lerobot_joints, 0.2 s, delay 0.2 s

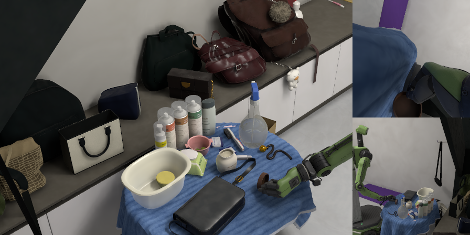R joints -31 19 85 20 -59, 350 -313 37, 77 -52 -36, 56 83 0, 0, tips 16 41 124, 16 53 126, 6 45 63, -10 43 55. Torso joints 558. Camera 804 958 1363, -10 -79 -60, -99 16 -5
{"j1.pos": -30.7, "j2.pos": 19.5, "j3.pos": 84.6, "j4.pos": 20.1, "j5.pos": -59.3, "grip.pos": 0, "thumb_x.pos": 15.7, "thumb_y.pos": 40.8, "thumb_z.pos": 123.7, "index_x.pos": 16.4, "index_y.pos": 52.6, "index_z.pos": 125.7, "middle_x.pos": 6.2, "middle_y.pos": 44.8, "middle_z.pos": 62.9, "ring_x.pos": -10.2, "ring_y.pos": 43.2, "ring_z.pos": 55.2, "t1.pos": 557.8}

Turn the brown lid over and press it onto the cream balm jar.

{"j1.pos": -30.6, "j2.pos": 19.2, "j3.pos": 84.1, "j4.pos": 20.6, "j5.pos": -59.8, "grip.pos": 0, "thumb_x.pos": 15.6, "thumb_y.pos": 37.5, "thumb_z.pos": 123.9, "index_x.pos": 15.6, "index_y.pos": 56.0, "index_z.pos": 125.9, "middle_x.pos": 6.2, "middle_y.pos": 44.9, "middle_z.pos": 62.9, "ring_x.pos": -10.1, "ring_y.pos": 43.3, "ring_z.pos": 55.1, "t1.pos": 557.8}
